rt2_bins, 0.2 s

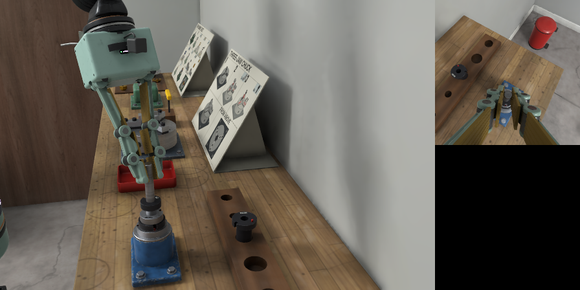R 559 -413 200, 18 -39 -90, -91 -41 0, 15. Camera 557 -1085 530, 17 90 -40, 98 -19 -1

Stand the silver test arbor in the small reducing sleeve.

0 128 128 121 128 128 128 255
